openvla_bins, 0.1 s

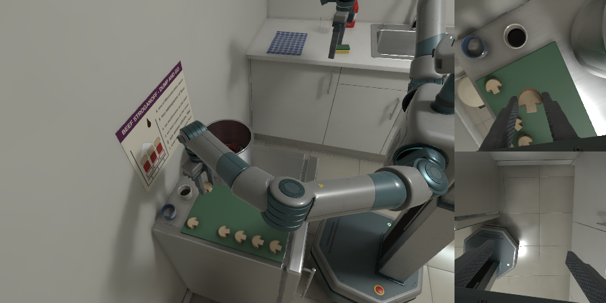R 485 -462 1196, 9 68 73, 48 -67 57, 128. L -75 128 978, 9 68 72, 60 -62 51, 43. Base. Camera 939, -9 -68 -73

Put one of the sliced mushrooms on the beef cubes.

128 128 128 128 128 128 255 129 110 134 128 128 128 82 128 128 128
